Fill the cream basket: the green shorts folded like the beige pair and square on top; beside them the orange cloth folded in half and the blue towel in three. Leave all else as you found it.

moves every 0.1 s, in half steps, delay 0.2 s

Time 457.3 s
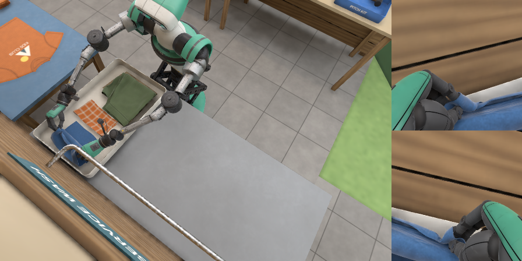C566 R330790380505573432442446438000t516546622i521555626m505551624r488548622l472550609e377748500 L367790347432573496553554565000t516448619i523443626m503448624r487451622l472449610e486749402

R503516524507482517500 L522516507484516490500
R503518524507482517500 L521516506484516490500
R503516524508484515500 L521514506486516491500
R503514521508486515500 L524512506486514491500
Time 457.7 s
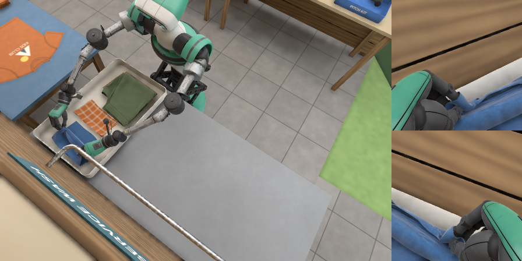C566 R333794384506577437460444428000t516547622i521555626m505551624r488548622l472550609e375748503 L370794351437577496566556550000t516448619i523443626m503448624r487451622l472449610e490749400

R504512523509488513500 L524510506489514491500
R504512526508488512500 L524510509489512491500
R502510527508488512500 L524508509489512491500
R502510527508488512500 L524508509489510491500
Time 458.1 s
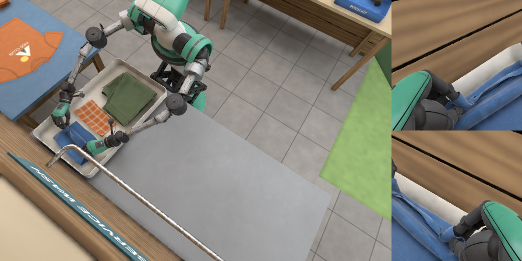C566 R335796386505580441471444422000t516547622i521555626m505551624r488548622l472550609e374747504 L373797354440580497573556540000t516448619i523443626m503448624r487451622l472449610e492749399

R503508524508490509500 L524506506492510491500
R503510524507492508500 L522506504493508492500
R497506521507494508500 L520504501495506494500
R495504518 L517502498
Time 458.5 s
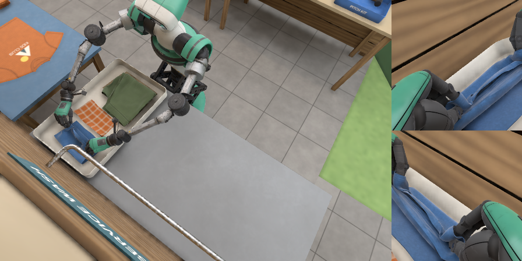C566 R339799390506583445482446417000t516547622i521555626m505551624r488548622l472550609e372745508 L376799358445583497579553530000t516447619i523443626m503448624r487451622l472449610e496746396

hold
R491502511501500504500t504529482 L511500491499500498500
hold
R487502509 L509500489
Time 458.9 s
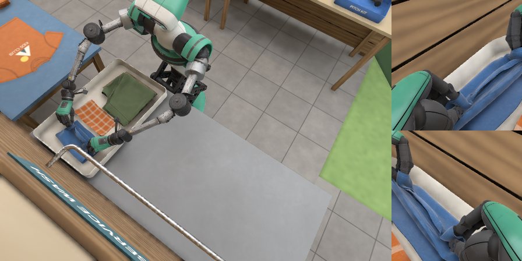C566 R340799391505584446485447416000t516547621i521555626m505551624r488548622l472550609e371744509 L377799359446584497580553528000t516447619i523443626m503448624r487451622l472449610e497745396

R487502509501502502500
hold
hold
R487502506 L509500486
R484502503 L507500483
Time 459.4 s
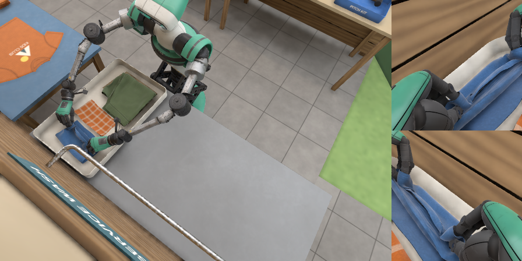C566 R340799391505584446485447416000t516547621i521555626m505552624r488548622l472550609e371744509 L377799359446584498581553527000t516447619i523443626m503448624r487451622l472449610e497745396

R479502500501504502500 L501500477497496500500
R475502496 L499502474
R472502493501506502500 L499502472500494500500
R472502493 L498500470
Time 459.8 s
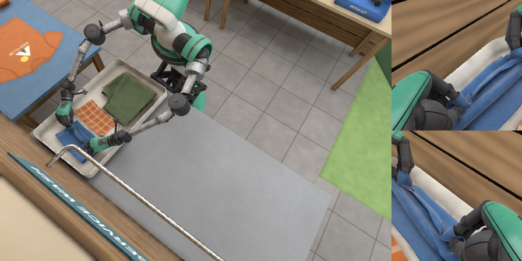C566 R338799390505584446484447417000t516547621i521555626m505552624r488548622l472550609e373745506 L376799358446584497580553528000t516447619i523443626m503448624r487451622l472449610e494746397

R471502494501506502500 L496500469497494500500
R472502495 L498500470
R475504498500504503500 L502500475497496500500
R479502503500504503500 L507500478
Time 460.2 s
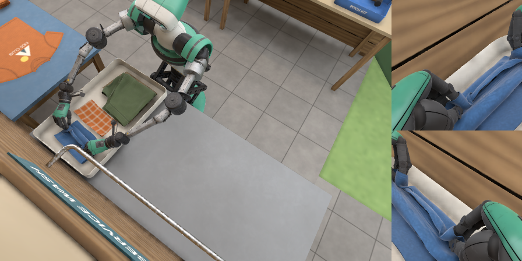C566 R336799387505584446483447417000t516547622i521555626m505552624r488548622l472550609e376746501 L374799355445584496579553529000t516447619i523443626m503448624r487451622l472449610e490747399

hold
hold
hold
R482498510500506500500 L511496485501494502500
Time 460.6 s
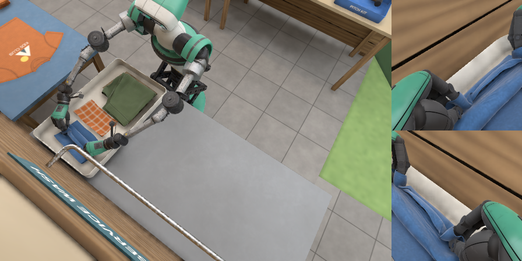C566 R334799385505583445482447417000t516547622i521555626m505552624r488548622l472550609e378747498 L372799353445583496579554530000t516447619i523443626m503448624r487451622l472449610e488748401

R481496509499510496500 L510492484505490503500
R481488509496514493500 L510488481508486506500
R480482507494518490500 L508482479511482509500
R478476506491522484500 L507476478516478512500
R477474504490526480500 L506470476519474513500
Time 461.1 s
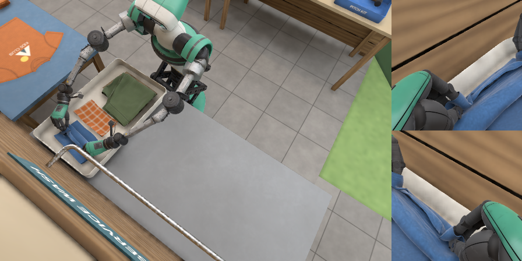C566 R334798385506582443476446419000t516547622i521555626m505551624r488548622l472550609e377747499 L372798352443582496576555535000t516447619i523443626m503448624r487451622l472449610e488748400

R476472503489530478500 L504468475520472514500
R474470501489532478500 L503468473522470516500
R476470500489530478500m499491496l501499500 L502470475523470517500
R475470498487530479500 L502470475523472517500
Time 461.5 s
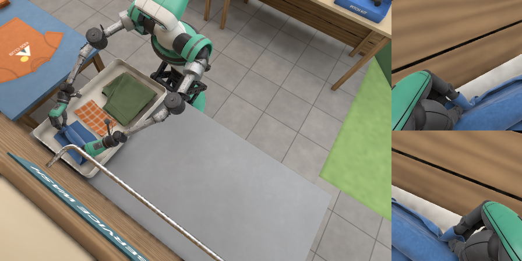C566 R332792383508576436456445429000t517547622i521555626m505551624r488548622l472550609e375747503 L370792350436577498564555554000t516447620i523443626m503449624r487451622l472449610e490748399

R475472498487528479500 L502470475519474515500i496527488
R475474498488526481500t503531481i498475488r500499500 L500472476518474514500
R475474496488524484500l500499500 L498474473515476514500
R474478491490524485500t503531481 L496476471512476514500
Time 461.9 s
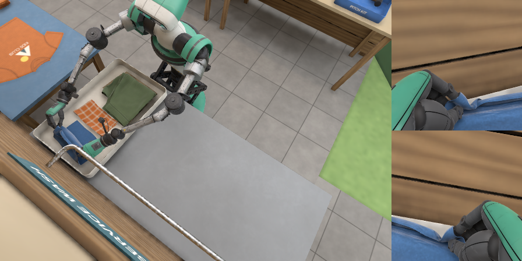C566 R330786381507569428435448445000t517547622i521555626m503549624r488548622l473550610e375748504 L368786347427569497546551572000t516448620i523441627m503450623r487451622l472449610e490749400

R471478488488524486500m502494496 L494478468512476514500
R470478487488524486500 L491478465512476514500
R468478485489522488500 L489480467512478514500
R470480487491520489500 L491482468511480512500
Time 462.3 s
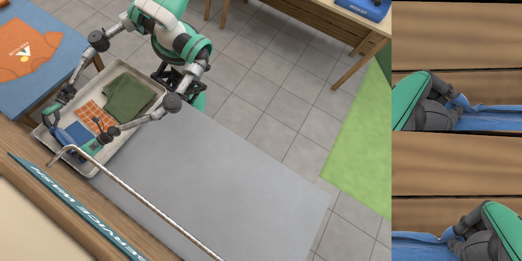C566 R326780377503562421422452460000t518546622i522555626m504548623r488547622l473549610e377751501 L365780344422562492529547583000t516448620i523441627m503450623r487451622l472449610e486751402

R476486491493516492500 L496486474508484509500t504475484
R482494497495514494500 L500490479505488506500
R486500502 L505500485r500501500l500501500
R488510508502504499500 L509510489
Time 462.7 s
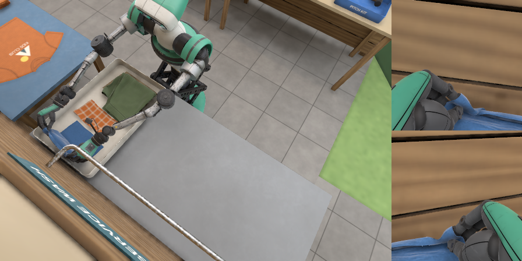C566 R322776372498555417414457473000t518546622i522555626m505548623r488547622l473549610e384752493 L361776339418555488515542590000t516448620i523441627m503450623r487451622l472449610e476750409

R489518509 L511518491
R488522511502502499500 L509522492
R489526512 L511524491502498499500
R491524511502500499500 L512524492
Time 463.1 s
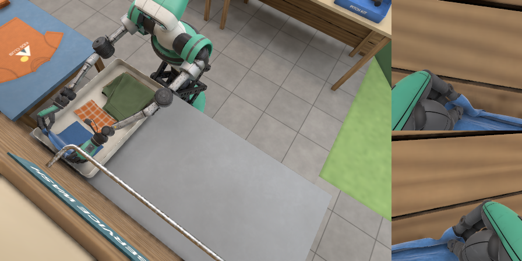C566 R322778372498555417413458475000t518546622i522555626m505548623r488547622l473549610e385753491 L360778338417555487513541590000t516448620i523441627m503450623r487452622l472450610e475751410

R493520514503500500500 L514520495500500497500
R495514518503498503500 L517514498497502497500
R499514523503496503500 L520510501497504497500
R502512527503494503500 L524512506497506497500
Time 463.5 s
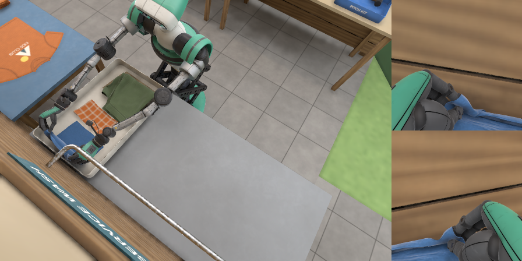C566 R322782372499556417413459473000t518546622i522555626m505548623r488547622l473549610e386754491 L361782339418555488514540590000t516448620i523441627m503450623r487452622l472450610e475753411

R504512531503492503500 L528512510497508497500
R506512532504490502500 L530510510497510497500e552504468
R506512532504490502500 L529508509496510495500
R505510530504490505500 L528508510496510495500
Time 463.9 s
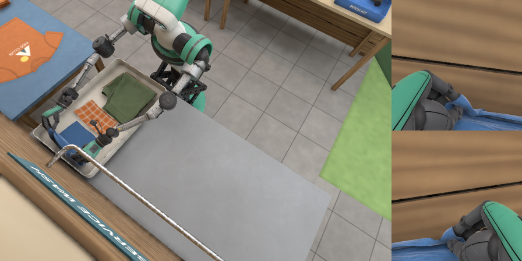C566 R325784376503556417415457468000t518546622i522555626m505548624r488547622l473549610e382757497 L363784342418556492520542589000t516448620i523441627m503450623r487452622l472450610e482756407

R505512530504490505500 L526510509496510495500
R504510529505490503500 L526508509499510496500
R504510529505490503500 L526508509498510494500
R504510529505488503500 L526508509496512495500
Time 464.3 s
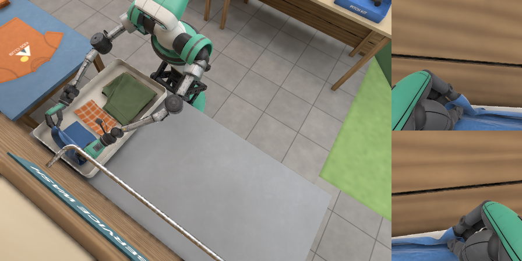C566 R328786380509558419419456460000t518546622i522555626m505548624r488547622l473549610e377757504 L367786346419558498528543586000t516448620i523441627m503450623r487452622l472450610e489756402

R504510526505488503500 L525508507496512495500
R501508523504490505500 L522506504496510495500
R499506520504492505500 L520504501497508497500
R495504518 L516502500
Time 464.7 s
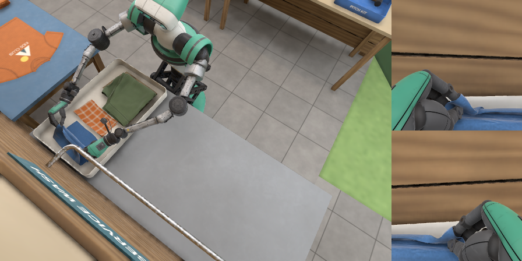C566 R332788384515561422425456451000t518546622i522555626m505548624r488547622l473549610e374754510 L371788350421561504538544582000t516448620i523441627m503450623r487452622l472450610e496755399

R493502514503498500500m500493496 L512500495500502497500
R492502512503500500500
L511498491499498498500
L511500491
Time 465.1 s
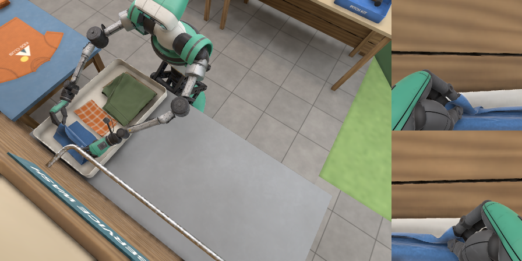C566 R333789386518562424427456447000t518546622i522555626m504548623r488547622l473549610e373752511 L372789352422562507542543580000t516448620i523441627m503450623r487452622l472450610e497753398

hold
hold
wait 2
R492504509503500503500 L512502492499500498500
R494506511505498503500 L512506495498502494500
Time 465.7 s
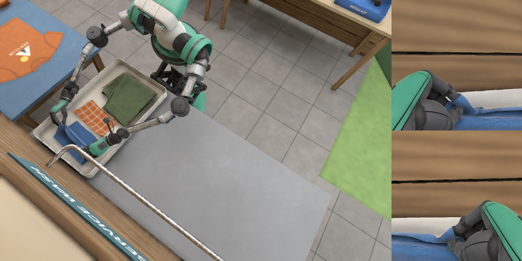C566 R333789386518562424427456447000t518546622i522555626m504548623r488547622l473549610e373752511 L372789352422562507542543580000t516448620i523441627m503450623r487452622l472450610e497754398

R496510514508494503500 L513510499498506491500
R499514517511492506500 L515512502496508490500
R503518519512490508500 L518518505495510486500
R503520521514490507500 L518518508495512486500
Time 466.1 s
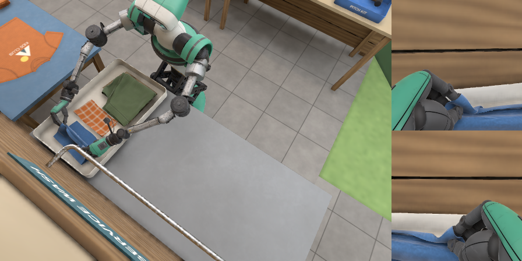C566 R334790387520565427430457443000t518547622i522555626m504548623r488547622l473549610e372750511 L373790353425565509546543578000t516448620i523441627m503450623r487452622l472450610e497752397

R503520521514490507500 L517518507495512486500
R502518520514492507500 L517518507497510487500
R500514516512494505500 L515512502496508490500
R498508513508496503500 L514508498496504493500
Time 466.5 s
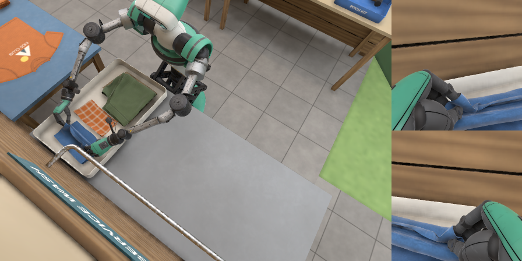C566 R337795390523573435437460433000t518547622i522555626m504548624r488547622l473549610e371743510 L376795356433573514557540572000t516448620i522441627m503450623r487452622l472450610e497745396

hold
R492504509 L508502493
R491502508501500502500 L508500493499500498500
hold
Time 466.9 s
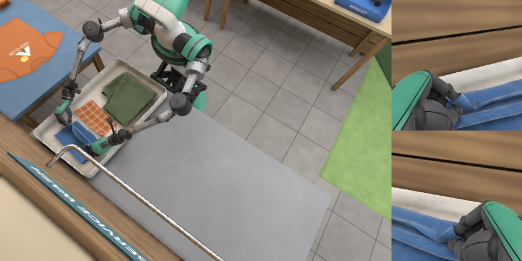C566 R338796390523575438439461431000t518547622i522555626m504548624r488547622l473549610e371741510 L376796357435575514560539570000t516448620i522441627m503450623r487452622l472450610e497743396

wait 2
Rt502529483i497476489m501494496l500501500 L509500495t504477485i497527488m501506497r500499500l500499500
R494500508501500502500t501519490i498483493m500498498r500503500l499503500 L507500496500500497500t502487493i497520492m501503499r500497500l500497500
R495500510t498499499i499497497m500506500r500510501l500507500 L509502498t500506502i498507497m500495501r500492500l499492500
R496500511t497492502i498500499m500507501r500508500l500508500 L510500499t499514504i499503498m500494502r500492500l500495500
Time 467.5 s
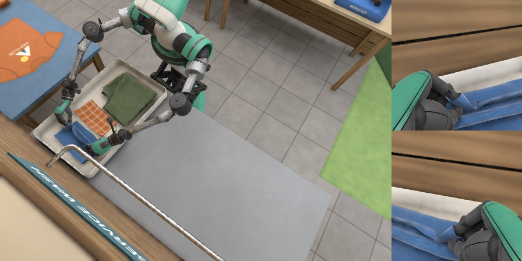C566 R338796391524575438440461430000t518547622i522555626m505549624r488547622l473549609e371741510 L377796357435575514561539569000t516448620i522441627m503450623r487451622l472449610e497743395

R501500510t496486502i498506499m500512502r500508500l501508500 L510502502500500500500t499521505i499499498m500488502r500492500l499491500
R505500506t497490502i498503500m500506502l500506500 L507500505t497517504i499502499m501493502r500497500l501496500
R508500503t499491501i499507500m500506501r500507500l500507500 L505500509t499511501i500495500m501493500r500494500l500493500
R507502505t500498500i500502500m500501500r500504500 L504500507t500502500i500498500m500498500r500496500l501496500
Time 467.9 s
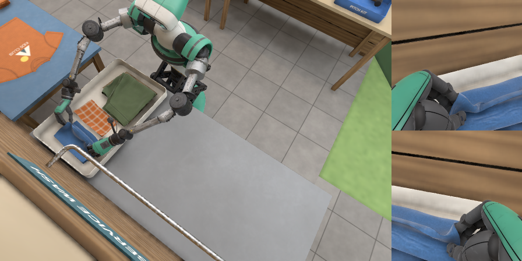C566 R337797392523575438440461430003t516538624i521557625m504557625r488556622l473557609e370741511 L378797357436575514561538570004t516461624i521442625m503443625r487443621l472442610e498742395

R504502505t501496500i501504500m500504500r500506500l500506500 Lt500502500i500495500m500496500r500494500l500494500
L501500504t500501500
R501500502t500498500 Lm500498500
hold
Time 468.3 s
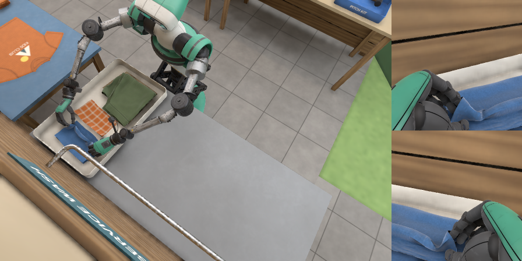C566 R338797393523575438440461430018t515530625i521563625m504563626r487564622l473566609e370741513 L379797358436575515561538570019t515470625i521437625m504436626r487436621l472434610e500743395

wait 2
R500498503 L503498500
R500496506 L507496499
R499494511 L511494498
R498490515 L513490499
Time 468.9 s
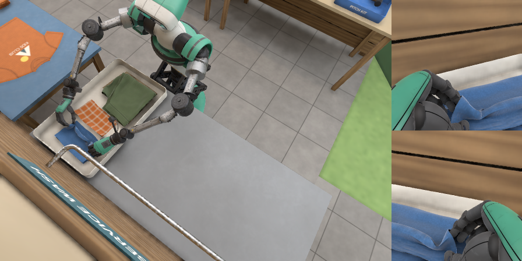C566 R338797394523575439440461430021t515529625i521564625m504565626r487566622l473567609e369741513 L379797358436575515561538570021t515471625i521435625m504435626r487435621l472433610e501742394

R495488518 L516488500
R495486518 L518486500
R496486517 L518486500
R499484517t500499500i500501500m500501499l500501500 L517484498500502500500t500501500i500499500r500499500
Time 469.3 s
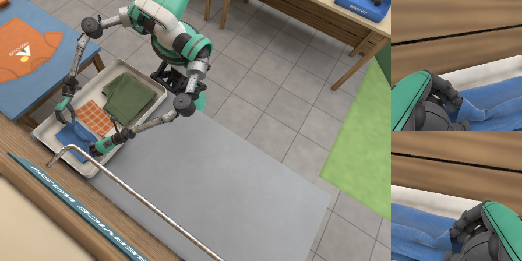C566 R338795397523575438440461430021t515529625i521564625m504565626r487566622l473567609e368739517 L382795358436575515561538570021t515471625i521435625m504435626r487435621l472433610e504740393

R499480517 L516480500498502501500
R496474517i500501500m500501500r500501500 L517474501498500501500t500501500m500499500l500499500
R499466517500500503500t500499500 L517464501497498500500
R499458517500502503500t500499500i500501500m500501500r500501500l500501500 L515458502496498498500t500501500i500499500m500498500r500499500l500498500
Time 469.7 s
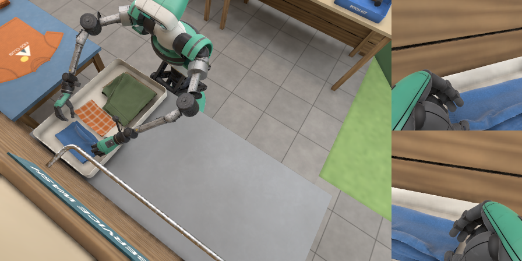C566 R337791400523575438440461430022t515528625i521565625m504566625r487566622l473568609e367736521 L386791358436575515561539569022t515472625i521434625m504435626r487434621l472433610e508738392

R500456516501502504500t500499500 L515456505m500499500
R499458514501502504500t500498500i500502500m500501500r500501500l500502500 L514460504497498500500t500502500i500499500m500499500r500499500
R501468510l500501500 L510470502497498500500i500499500
R501480507498500501500 L507480502
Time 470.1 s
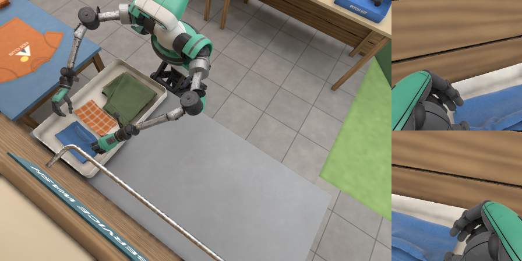C566 R337784403521576438440460431024t515528625i521566625m504566625r487567622l473569609e366730524 L389784358436576512560540569024t515472625i521434625m504433626r487433621l472431610e512732391

R500490503 L503488500
hold
hold
L500498500
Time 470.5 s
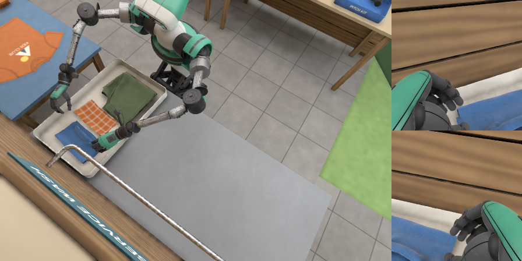C566 R337779405520576438440459431026t515526625i521568625m504567625r487567622l473570609e366727527 L390780358436576511560541569026t515474625i521433625m504433626r487433621l472431610e514728391

hold
hold
hold
L500498500
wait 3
L497498503499498498500t500502500i500498500m500498500r500498500l500498500
L495500504500496497500e486482502
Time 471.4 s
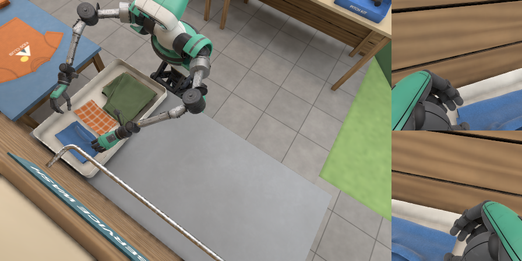C566 R337779404520576438440459431026t515526625i521568625m504567625r487567622l473570609e366727527 L390779358436576511560541569026t515474625i521433625m504433626r487433621l472431610e513727391

L490500506500494494500t500503500i500497500m500497500r500496500l500497500e481470506
L488502508502490493500r500498500
L485502510502488490500t501503500i500497500m500497500r500497500l500496500
L484504512504486489500t501501500i500499500r500499500l500498500
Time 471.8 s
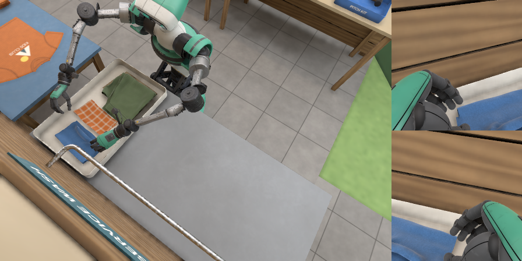C566 R337779404520576438440459431026t515526625i521568625m504567625r487567622l473570609e366727527 L388779359438578508558539572032t514477625i521430625m504430626r487429622l472428610e510723392

L482502510502486487500t500504500i500497500m500496500r500496500l500497500
L482504510502484487500t500502500i500498500m500498500r500498500l500499500
L484502509501486489500t500504500i500496500m500496500r500496500l500496500e461476516
L484504509502488490500t500502500i500498500m500499500r500499500l500498500e465484515
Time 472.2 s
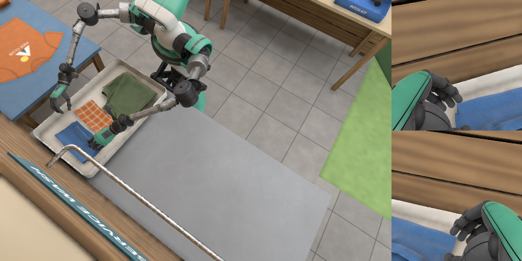C566 R337779404520576438440459431026t515526625i521568625m504567625r487567622l473570609e366727527 L385780360443582504554534577038t515479625i521427625m504427626r487426622l472425610e504717394

L485508508502494487500t500503500i500498500m500498500r500498500l501497500e465488515
L484508509501500486500e464488516
L484512509501504486500i500498500m500498500r500498500
L482516510501506486500t500501500l500499500
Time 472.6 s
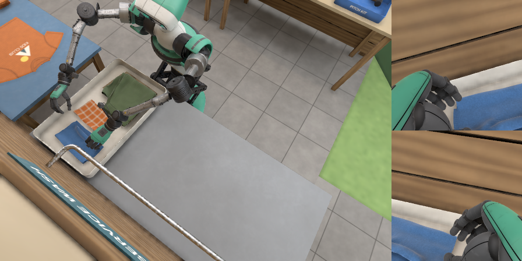C566 R337779404520576438440459431026t515526625i521568625m504567625r487567622l473570609e365727527 L382782362450586501551528581043t515482625i521424625m504424626r487424622l472421610e496713397

L480516507501506486500e465500518
L480516507501504486500t500501500i500499500m500499500r500499500e465514512
L481522509502504487500e473522508
L478518509502504487500t500501500i500499500l500499500e477528507
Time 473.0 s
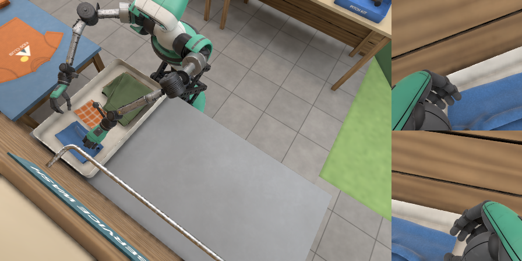C566 R337779404520576438440459431026t515526625i521568625m504567625r487567622l473570609e365727527 L379785363459591503556522580046t515483625i521423625m504423626r487422622l473420610e488711402

L481528509501504486500e479542503
L480524507501504486500t500501500i500499500m500499500r500499500e481544503
L481522506501504489500e478540506
L484522506502504490500t500501500i500499500r500499500l500499500e477534510
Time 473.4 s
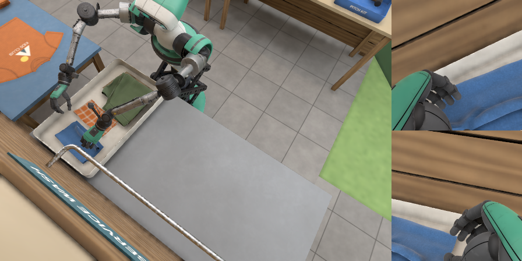C566 R337779404520576438440459431026t515526625i521568625m504567625r487567622l473570609e366727527 L374790365468595506560516578047t515484625i521422625m504422626r487422622l473419610e483718403

L484518506501504492500e478532511
L486518505501504492500t500502500i500499500m500499500r500499500l500499500e479532513
L488518505501504492500e479530513
L491514502500502494500i500499500r501499500l500499499e485524510
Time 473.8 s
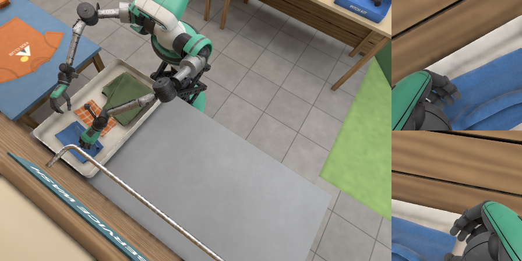C566 R337779404520576438440459431026t515526625i521568625m504567625r487567622l473570609e366727527 L371794367475597507563510577049t515485625i521421625m504421626r487421622l473418610e478725405

L494508502500500497500
L498504501499500498500r500499500l500499500
L498502501
hold
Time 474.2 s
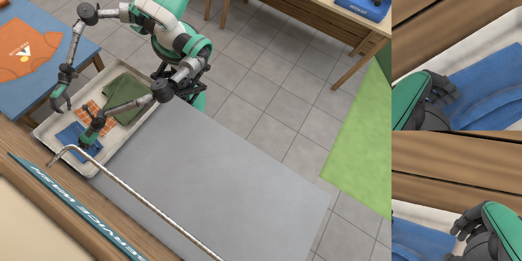C566 R337779404520576438440459431026t515526625i521568625m504567625r487567622l473570609e366727527 L370797367479598508565508576051t515486625i521420625m504420626r488420621l473417609e475731407

hold
hold
L500502500502500499500
L499504498
L497508497502500499500
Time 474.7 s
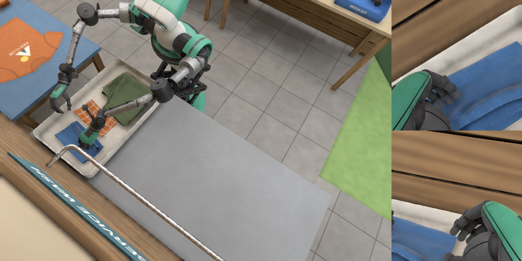C566 R337779404520576438440459431026t515526625i521568625m504567625r487567622l473570609e366727527 L369798367480598508565508576052t515486625i521420625m504420626r487419621l473417609e474731407

L498510494502500499500
L499512496503500497500
L498510494
L495506494
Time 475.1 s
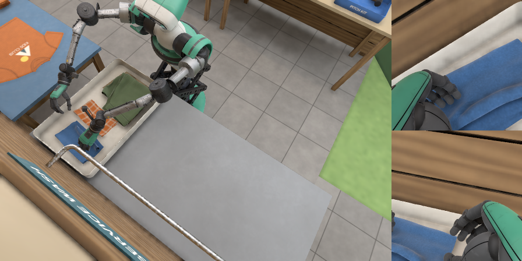C566 R337779404520576438440459431026t515526625i521568625m504567625r487567622l473570609e366727527 L369800366481598509565505576052t515486625i521420625m504420626r487419621l473417609e472734409

L493502492
L491500489
L491502489
L492500491
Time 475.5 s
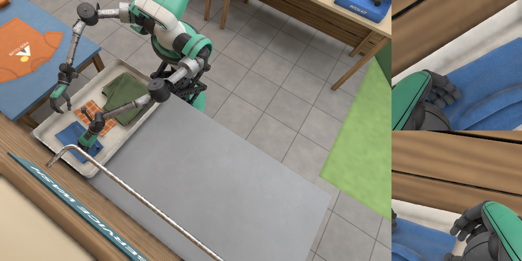C566 R337779404520576438440459431026t515526625i521568625m504567625r487567622l473570609e366727527 L367801365481598510565505576052t515486625i521420625m504420626r487419621l473417609e469738412

L495502494
L499504496
L500506500
L502504499
